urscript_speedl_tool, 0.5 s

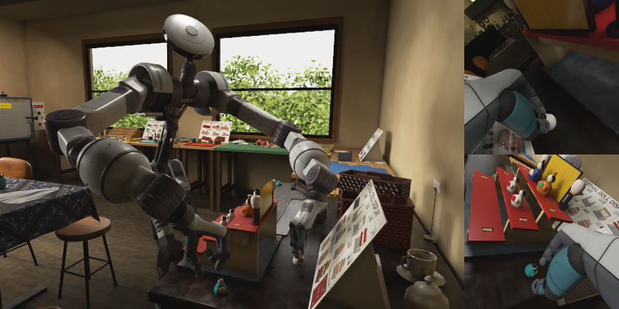R -55 412 735, 5 100 4, 86 -6 50, 19, tips 21 31 154, 22 85 155, 8 54 93. L 222 455 916, -3 100 -5, 54 6 84, 1, tips 22 -42 153, 24 -72 154, 9 -54 87. Base. Camera 496, 0 15 99, 100 -1 0

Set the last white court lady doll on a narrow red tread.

speedl(in_tool([-0.001, 0.004, -0.010, 0.00, 0.01, -0.26]), a=5) # right
rq_move(215) # right
set_thumb([0.000, 0.000, 0.000]) # right
set_index([0.000, 0.000, 0.000]) # right
set_middle([0.000, 0.000, 0.000]) # right
speedl(in_tool([0.001, -0.003, -0.048, 0.00, 0.01, 0.11]), a=5) # left
rq_move(255) # left
set_thumb([0.000, 0.000, 0.000]) # left
set_index([0.000, 0.000, 0.000]) # left
set_middle([0.000, -0.001, -0.011]) # left
set_base([0.000, 0.000, 0.000])
